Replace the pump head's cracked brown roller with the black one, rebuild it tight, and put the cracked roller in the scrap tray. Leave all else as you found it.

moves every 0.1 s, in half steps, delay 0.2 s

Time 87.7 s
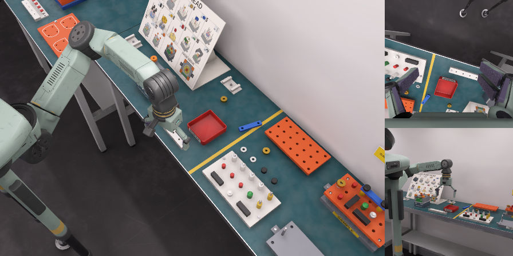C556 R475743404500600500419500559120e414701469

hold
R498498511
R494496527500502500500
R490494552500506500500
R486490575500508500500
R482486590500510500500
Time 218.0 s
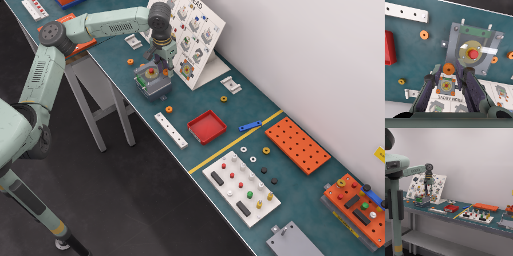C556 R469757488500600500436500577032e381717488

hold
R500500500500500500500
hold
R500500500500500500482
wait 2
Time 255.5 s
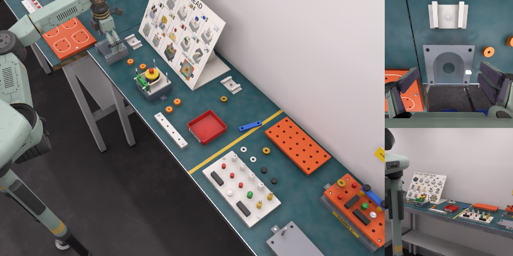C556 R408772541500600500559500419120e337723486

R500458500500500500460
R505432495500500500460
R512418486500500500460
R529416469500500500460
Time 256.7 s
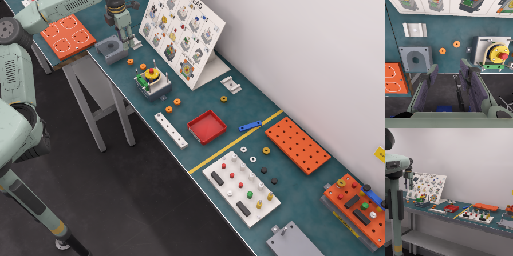C556 R432747515500600501559501419043e348708485

R573502423
R571506424498500500500
R562514433
R540532459
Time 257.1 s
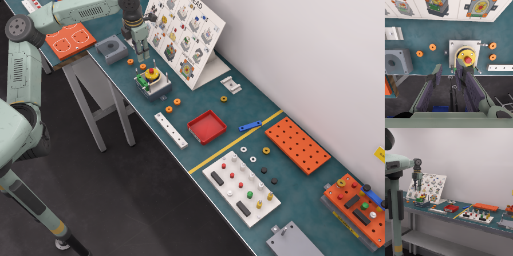C556 R448747498500600501559501419030e359707486

R516548483
R502544498
R500528500
R500512500
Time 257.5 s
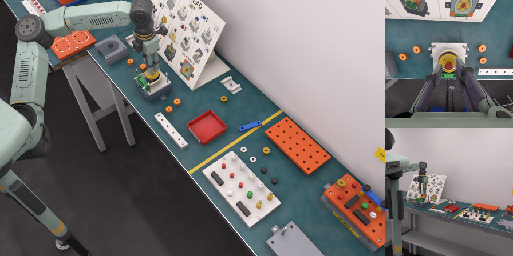C556 R455755490499600500559500419030e366708486

hold
hold
R500500500500500500478
hold
hold
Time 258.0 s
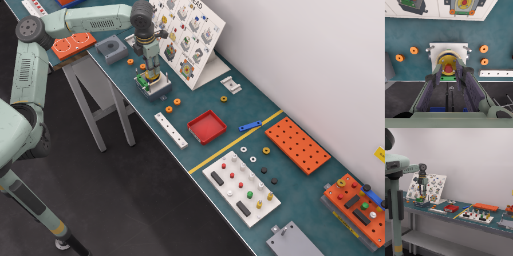C556 R455757490500600500559500419030e366710487

hold
hold
hold
hold
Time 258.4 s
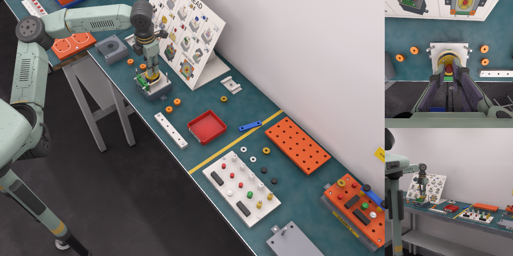C556 R455757491500600500559500419016e366710487

hold
hold
R500490498
R500480498
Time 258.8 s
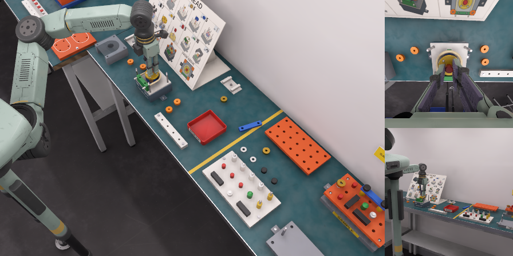C556 R455757491500600500559500419016e366710487

R502470498
R502476498
R500488500
hold
